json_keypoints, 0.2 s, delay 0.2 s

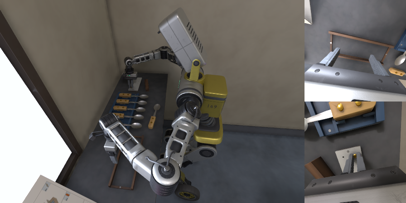R 518 -258 35, -2 13 -99, 99 12 0, 10. L 344 370 122, 0 0 -100, 11 -99 0, 90. Base. Camera 68 722 792, 20 -72 -66, -97 -24 -3
{"right": {"points": [520.0, -273.3, 153.7, 502.8, -259.8, 34.7, 532.9, -256.1, 34.6]}, "left": {"points": [344.4, 369.6, 242.3, 350.1, 315.4, 122.1, 337.7, 424.6, 122.6]}, "base": [0.0, 0.0, 0.000]}

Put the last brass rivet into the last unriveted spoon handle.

{"right": {"points": [520.1, -269.5, 176.2, 507.9, -255.3, 57.2, 528.2, -252.8, 57.2]}, "left": {"points": [344.1, 369.7, 242.1, 349.9, 315.5, 121.9, 337.5, 424.6, 122.3]}, "base": [0.1, 0.0, 0.000]}
